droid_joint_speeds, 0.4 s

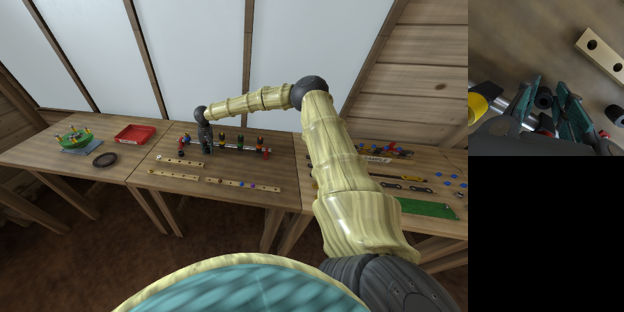R joints 103 31 58 84 105 67 -120, 857 -163 33, 0 0 -100, 24 97 0, 32. Torso joints 663. Head -22 43. Camera 127 -32 666, 67 -28 -69, -38 -93 0

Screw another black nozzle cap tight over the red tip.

[0.14, 0.03, 0.05, 0.04, 0.08, 0.14, -0.05, 0.76, 0.000, 0.00, 0.00]
